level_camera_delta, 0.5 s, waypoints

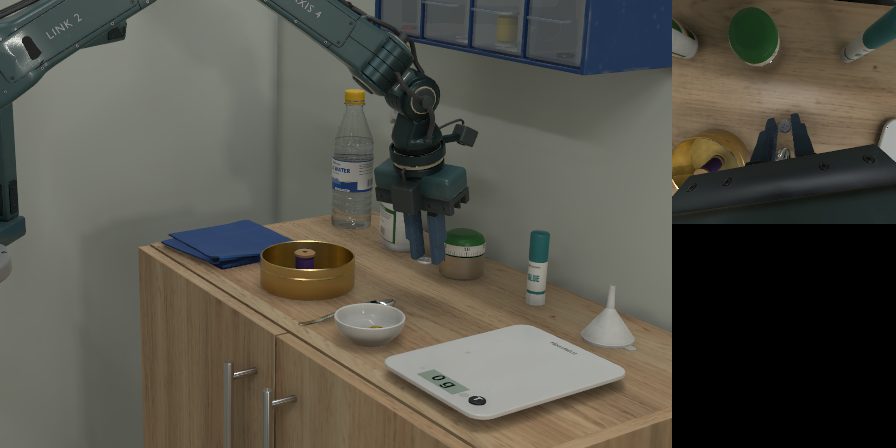R 129 442 1381, 15 97 20, 80 0 -59, 20. Camera 508, 1 28 96, 100 -2 0

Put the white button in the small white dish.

R442497387500500500480
